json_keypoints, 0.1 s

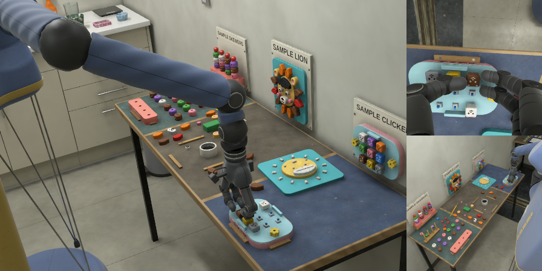R 268 -984 842, -1 0 -100, 34 94 0, 22, tips 0 -24 157, 15 20 161, -15 20 161. Base. Camera -620 -1880 1735, 59 67 -45, 71 -70 -11
{"arm": {"points": [268.7, -984.1, 962.3, 260.7, -1004.0, 842.4, 275.0, -964.7, 842.2], "thumb": [0.0, -23.9, 157.0], "index": [15.2, 20.4, 160.8], "middle": [-15.2, 20.4, 160.8]}, "base": [0.0, 0.0, 0.000]}

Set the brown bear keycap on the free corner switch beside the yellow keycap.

{"arm": {"points": [268.4, -984.6, 962.5, 259.8, -1005.9, 842.5, 275.3, -962.9, 842.5], "thumb": [0.0, -27.8, 159.0]}}
